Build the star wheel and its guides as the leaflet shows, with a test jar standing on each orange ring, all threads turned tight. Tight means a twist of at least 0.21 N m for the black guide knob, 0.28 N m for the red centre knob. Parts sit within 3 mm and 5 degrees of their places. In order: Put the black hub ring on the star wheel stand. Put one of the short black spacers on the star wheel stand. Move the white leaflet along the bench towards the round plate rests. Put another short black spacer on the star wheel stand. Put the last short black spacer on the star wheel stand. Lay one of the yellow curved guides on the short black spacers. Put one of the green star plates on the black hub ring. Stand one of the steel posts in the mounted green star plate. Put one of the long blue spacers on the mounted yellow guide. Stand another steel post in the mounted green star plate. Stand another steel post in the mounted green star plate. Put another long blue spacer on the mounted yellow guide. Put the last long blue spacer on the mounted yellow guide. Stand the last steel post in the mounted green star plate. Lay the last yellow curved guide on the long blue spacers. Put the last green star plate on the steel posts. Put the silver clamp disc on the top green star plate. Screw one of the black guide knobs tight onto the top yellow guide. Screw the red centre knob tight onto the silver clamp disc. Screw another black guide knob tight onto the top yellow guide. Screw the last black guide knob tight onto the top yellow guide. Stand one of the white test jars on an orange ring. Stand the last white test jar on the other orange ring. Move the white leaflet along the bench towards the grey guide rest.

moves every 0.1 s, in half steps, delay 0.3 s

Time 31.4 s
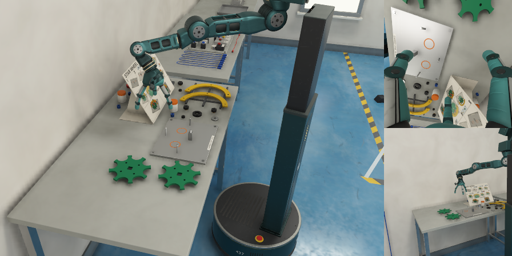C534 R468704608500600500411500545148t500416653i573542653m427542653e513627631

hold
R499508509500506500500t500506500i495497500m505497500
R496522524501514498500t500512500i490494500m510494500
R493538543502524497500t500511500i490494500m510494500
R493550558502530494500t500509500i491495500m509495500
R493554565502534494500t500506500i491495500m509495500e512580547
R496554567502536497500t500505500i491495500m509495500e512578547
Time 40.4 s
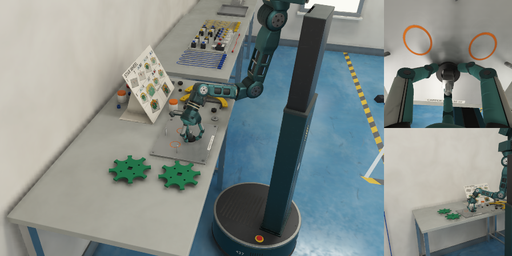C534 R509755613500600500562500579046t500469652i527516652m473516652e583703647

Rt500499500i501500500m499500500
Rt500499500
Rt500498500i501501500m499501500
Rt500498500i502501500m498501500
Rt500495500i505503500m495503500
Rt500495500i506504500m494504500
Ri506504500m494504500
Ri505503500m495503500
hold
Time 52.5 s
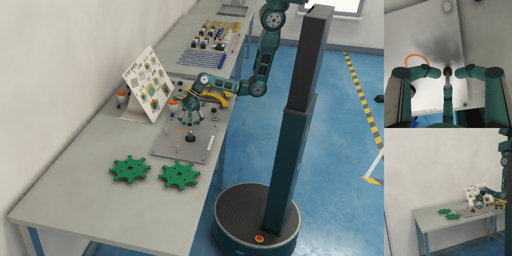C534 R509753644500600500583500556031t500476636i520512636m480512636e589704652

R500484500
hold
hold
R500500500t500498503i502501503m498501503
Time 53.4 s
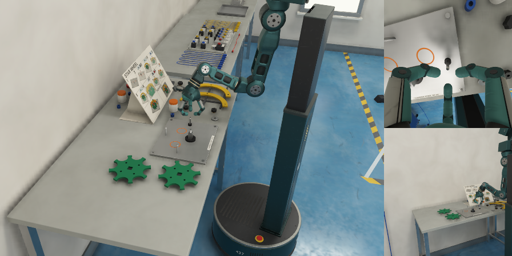C534 R509741644500600500583500556039t500472641i524514641m476514641e587704652

Ri509505498m491505498
hold
hold
R499490523500508500500t500510500i496498500m504497500
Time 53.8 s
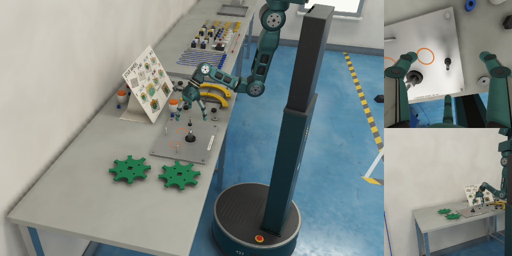C534 R509741644500600500583500556145t500420654i570541654m430541654e587704652

R497480551501516498500t500513500i491495500m509495500
R495470576501524498500t500511499i491495499m509495499
R495464590501530498500t500507499i491495499m508495499
R497460599501532498500t500505500i491495500m509495500
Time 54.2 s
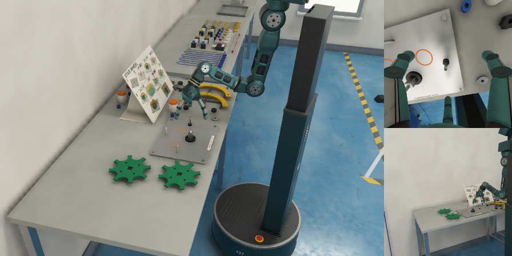C534 R509740647500600500585500553143t500422653i570540653m430540653e587704652

R499460603501532498500t500504500i490494500m510494500
R499460603501534498500t500505500i490494500m510494500
R497458602501534498500t500506500i490494500m510494500
R499458603501534498500t500507500i490494500m510494500
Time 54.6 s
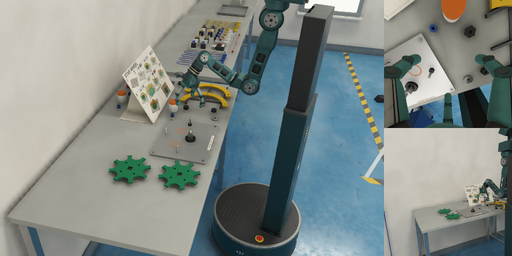C534 R508732666501600500594499534118t500432652i558533653m442534653e582703655

R499460603501532498500t500508500i490494500m510494500
R502458602501532498500t500508500i490494500m510494500
R502458602502534497500t500509500i490494500m510494500
R502458602502534497500t500508500i490494500m510494500
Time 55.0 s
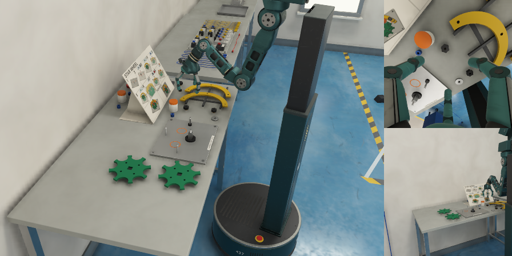C534 R508724688502600499600498509094t500440652i546526653m454526653e575701662

R503458600501532498500t500510500i491495500m510494500
R502458598501530498500t500512500i495497500m505497500
R504460592501530498500t500512500i496498500m504498500
R503466574501524498500t500505500i499499500
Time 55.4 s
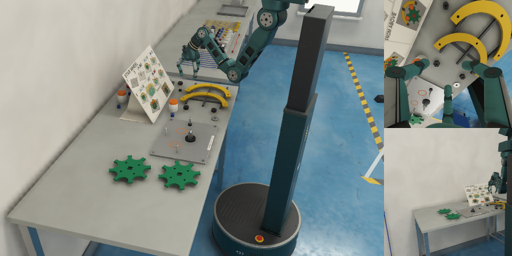C534 R508715709503600499599496485069t500450652i534520653m466520653e567696673

R503476553501518498500t500502499i493496498m507496498
R501486527501510498500t500502500i499500500m501500500
Rt500502500i499499500m501499500
R500500500t500506499i495497498m505497498
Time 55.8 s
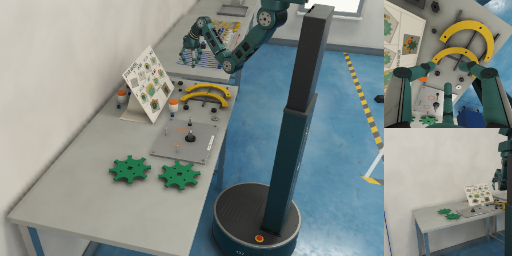C534 R509707727504600498594495466054t500462652i529517653m471517653e561690685

Rt500503500i502501500m498501500
hold
Rt500500501 B499500506
B496500516
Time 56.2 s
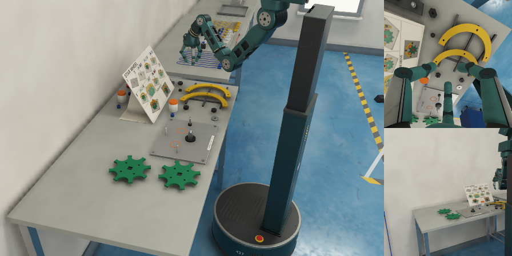C534 R509706729505600498593495464044t500466652i525514651m475514651e560688687

B494500530
R501498496 B491500541
B489499552
R499498497 B487499561
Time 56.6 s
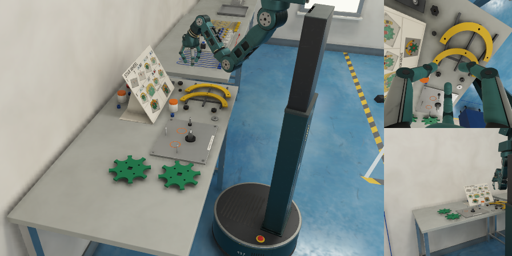C534 R508706726505600498594495466050t500466653i529517652m472516652e560688686

R499500497 B486499568
B484499573
B483499577
B483499580
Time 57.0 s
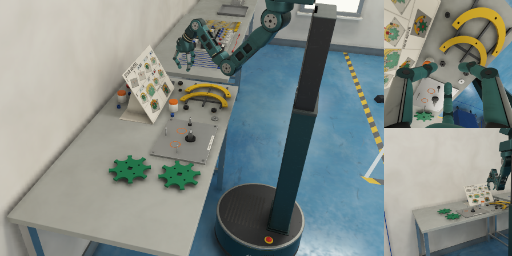C534 R500706706505600499598495482050t500466653i529517652m471516652e558688676

R501498498 B483499581
B483499580
B483499576
B485499570
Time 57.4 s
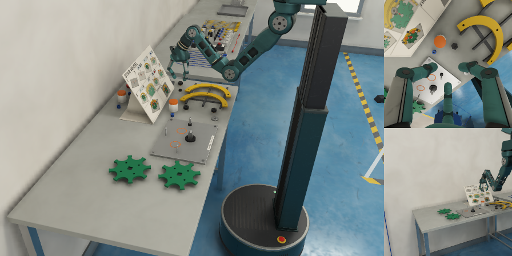C534 R495706676505600500600495504050t500466653i529517652m471516652e559688660

R501500503 B486499563
B488499554
B490499544
R499500502 B493499533
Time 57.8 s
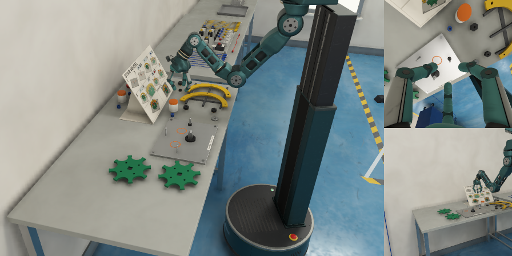C534 R497706647505600501597495526050t500466653i529517652m471516652e563688645

B496500522
R498500503
B507500496
B519499484
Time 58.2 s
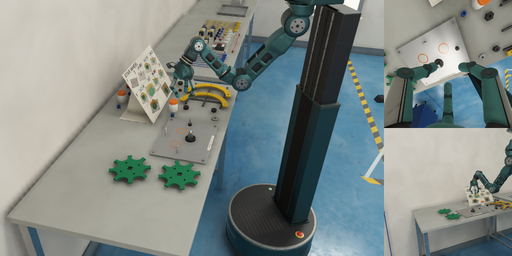C534 R501706632504600502593495537050t500466653i529517652m471516652e567688637

B535499472
R490506501 B547498464
B556498457
R492506502 B561497453
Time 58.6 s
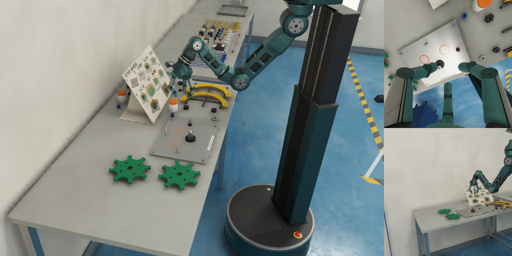C534 R498705634504600502594496535050t500466653i529517652m471516652e564688636

B561497454
B556498457
B546498464
R506496499 B534499472
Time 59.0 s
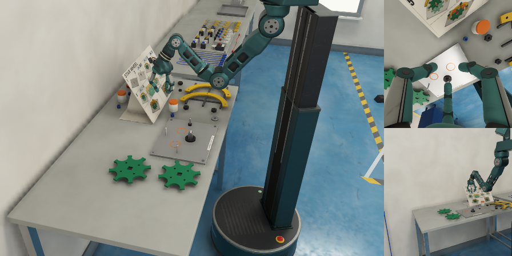C534 R473706647505600501597495523050t500466653i529517652m471516652e543688640

B520499484
R508496496
hold
hold
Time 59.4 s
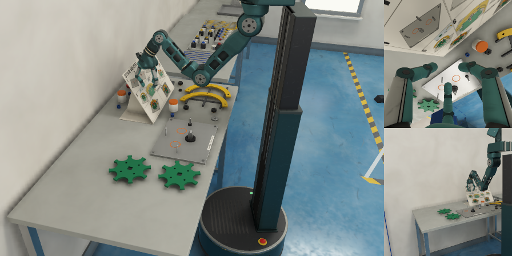C534 R457707659505600501599495513050t500466653i529517652m471516652e523688646

hold
hold
hold
hold
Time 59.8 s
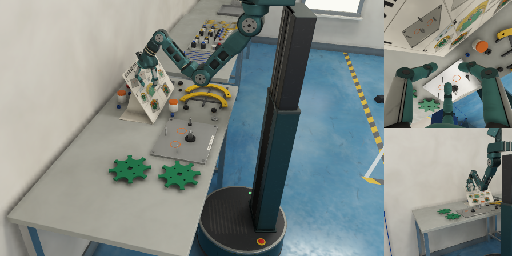C534 R458706658505600501599495513050t500466653i529517652m471516652e522688646

hold
hold
R494484520500504500500
R482468541500508500500
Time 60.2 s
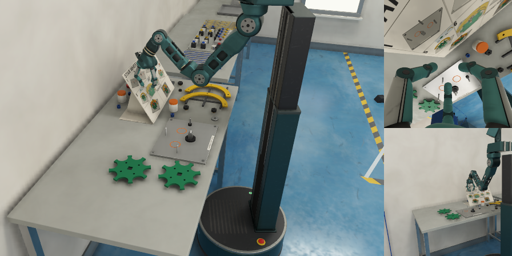C534 R457706659505600501599495513050t500466653i529517652m471516652e522688646

R474452564500512500500
R469442578500514500500
R468436587500516500500
R469438590498516499500
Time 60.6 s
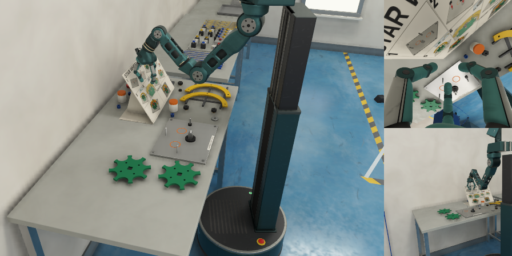C534 R455702664505600500599495509050t500466653i529517652m471516652e519686649

R465448595500518500500
R460460596501520498500
R458482595501520498500
R462500590501520498500
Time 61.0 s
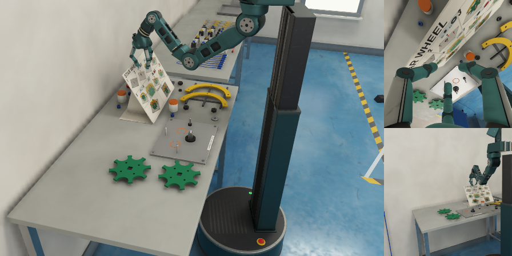C534 R448689683506600499600494497050t500466653i529517652m471516652e510674659

R473514573502516497500
R481516550501512498500
R491512525503506499500
hold
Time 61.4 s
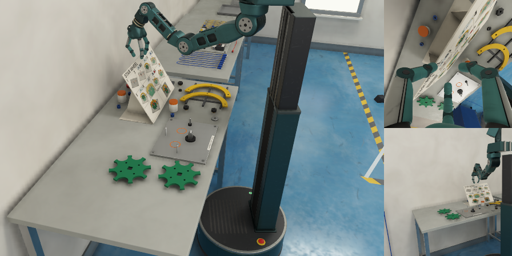C534 R440686702508600498598492483050t500466653i529517652m471516652e504659670

hold
hold
hold
hold
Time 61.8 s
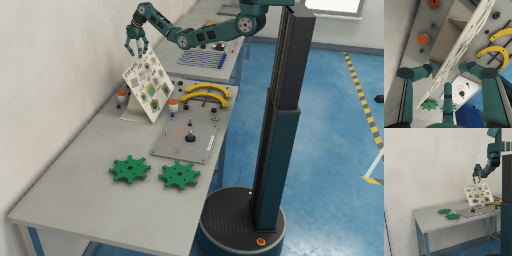C534 R439688707509600498597491479050t500466653i529517652m471516652e503654673

R500516500t500505500i496498501m504498501
R498530499
R498538499t500505500i496498500m504498500
R497536501499500502500
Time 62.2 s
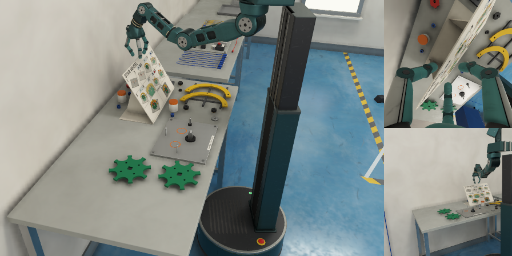C534 R438688707509600499597491479050t500467653i529517652m471516652e503654672

R500538500t500506498i493496497m507496497
R500536500t500502499i498499499m503498499
R500522500t500505498i493496498m507496498
Rt500499501i501500501m499500501
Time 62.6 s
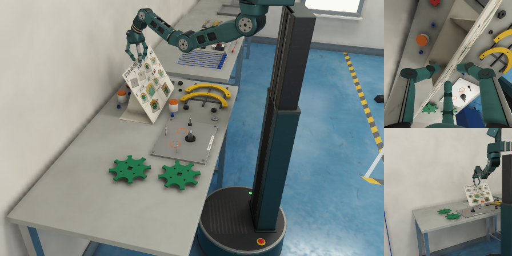C534 R438696707508600498597492479040t500472653i525514652m476514653e504657672

Rt500503499i496498499m504498499
Rt500497502i503502502m496502502
Rt500501501i500500501m500500501
Rt500502501i498499501m502499501
Rt500505500m504498500
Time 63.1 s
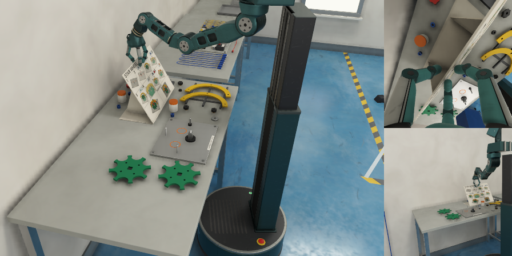C534 R438700707508600498597492479029t500477651i520511651m481511651e505659671

Rt500505500i496498500m504498500
Rt500505500i496498500m504497500
Rt500505500i496498500m504497500
Rt500505500i496497500m505497500
Rt500505500i495497500m505497500
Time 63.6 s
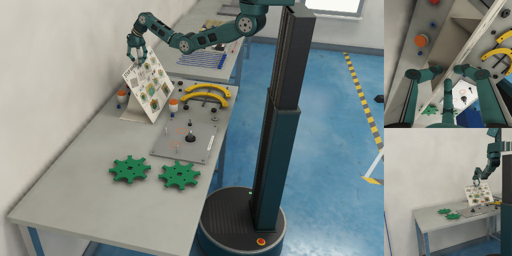C534 R438700707508600498597492479025t500480652i519511652m482510653e505659671

Rt500505500i495497500m505497500
Rt500505500i495497500m506497499
Rt500500499i494497500m506496499
Rt500500499i494496499m507496499
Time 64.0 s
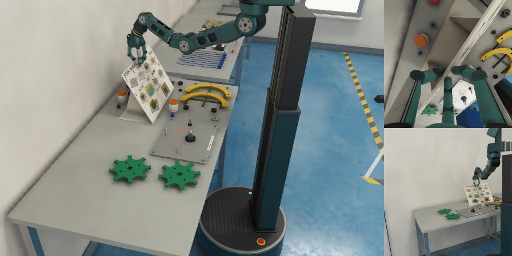C534 R438700707508600498597492479014t500486652i514508653m486508653e505659671

Ri493496499m507496499
Rt500503499i496498498m503498498
Rt500510496i490494493m510494493
Rt500516492i482490487m517490487
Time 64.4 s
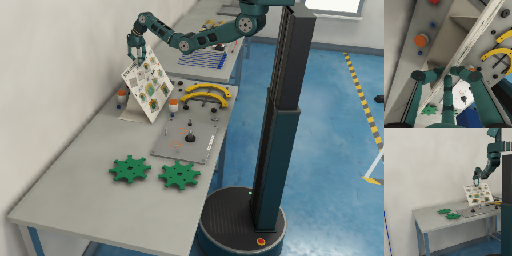C534 R438700707508600498597492479009t500485653i510506654m490506654e505659671

Rt500520489i479488484m521488484
hold
Rm519489486
hold
hold
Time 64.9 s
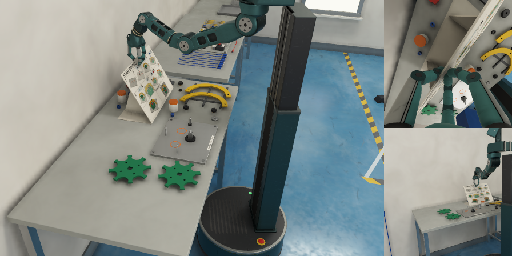C534 R438700707509600498597491479002t500486653i506504651m494503651e505659671

R515492496
R532482492
R542478492
R543478493i481489486
R543478493
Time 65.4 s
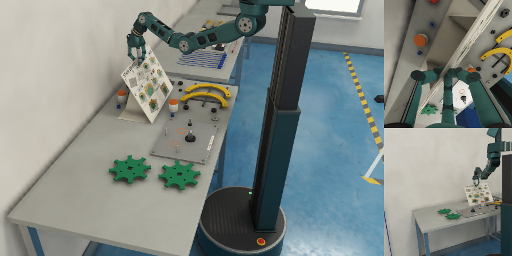C534 R439699706509600498597491479002t500486653i506503651m494503651e505659671

R542478492
R540478491
R539476492
R536472493t500516491
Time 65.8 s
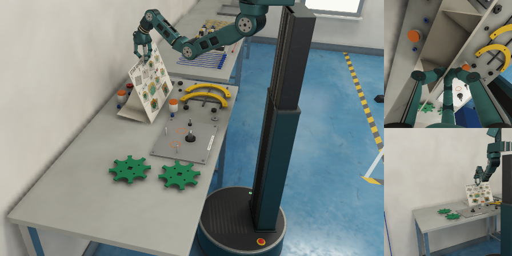C534 R448695705508600498597492479001t500487652i506503651m494503651e510666671

R532464492
R523460494
R514460497
R506474499
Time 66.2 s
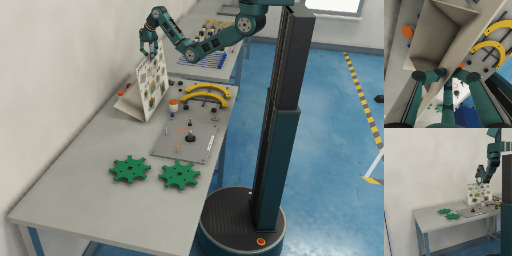C534 R456690703508600498598492479000t500489652i506503651m495503651e513670671

hold
hold
R508494524498506499500
R519488551498512499500
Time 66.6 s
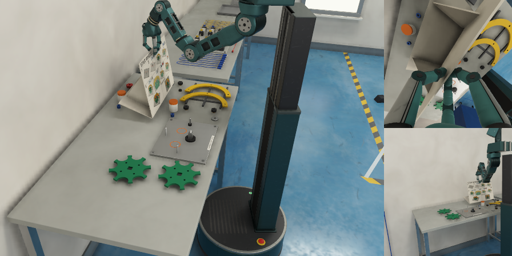C534 R459683702508600498598492479000t500489652i506503651m495503651e512668672

R531482576497518498500
R538478590498522496500
R544478599498524496500
R550478598498524496500
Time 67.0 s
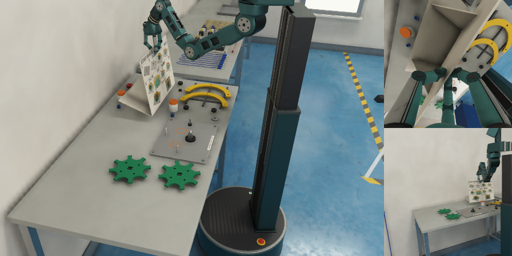C534 R461682707509600497597491475000t500489652i506503651m495503651e513667675

R556476595498522496500
R559474592498522496500
R564474588498524496500
R569476584497524498500
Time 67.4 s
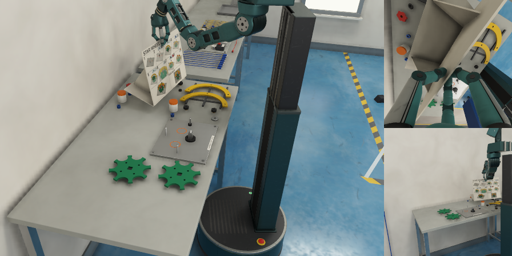C534 R470679727511599493591487460000t500489652i506503651m495503651e517659686

R575476582497524498500
R579474577498524496500
R579474569498522496500
R577476561498520496500
